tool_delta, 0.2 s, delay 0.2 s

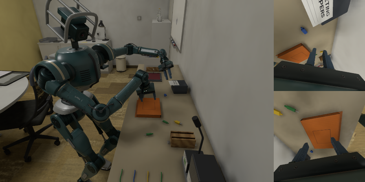R 66 537 898, 21 92 34, -98 20 7, 75. L 241 498 1149, 19 75 -63, 75 -53 -40, 23. Base. Camera 1435, -1 47 88, 100 2 0

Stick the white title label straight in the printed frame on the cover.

R500500500500500500500 L568480456485501533504 B500500500
